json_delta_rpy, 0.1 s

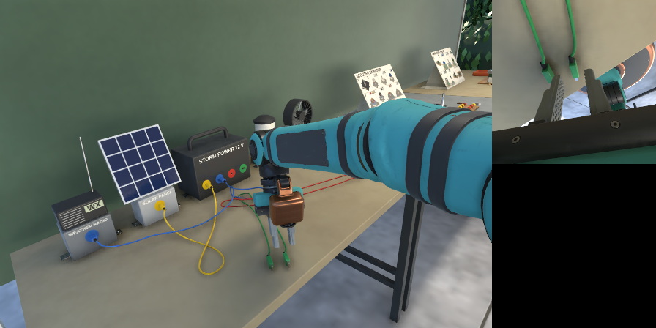R 482 -297 51, -23 27 -94, -75 -66 0, 28. Camera 216 217 500, 52 -76 -39, -84 -53 -9

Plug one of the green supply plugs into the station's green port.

{"arm": {"position": {"x": -2.1, "y": 2.6, "z": -7.3}, "rotation": {"roll": 0.3, "pitch": 0.3, "yaw": 0.0}}}
